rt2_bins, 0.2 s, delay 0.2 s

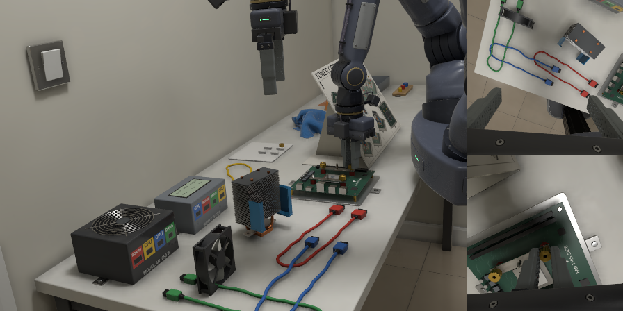R 319 -69 56, 0 0 -100, -79 61 0, 14. L 444 303 342, 0 0 -100, 0 -100 0, 110. Base. Camera 320 1186 500, 22 -93 -31, -98 -20 -10

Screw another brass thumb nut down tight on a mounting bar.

0 128 128 128 128 128 132 197 128 128 128 128 128 128 0 128 128 128
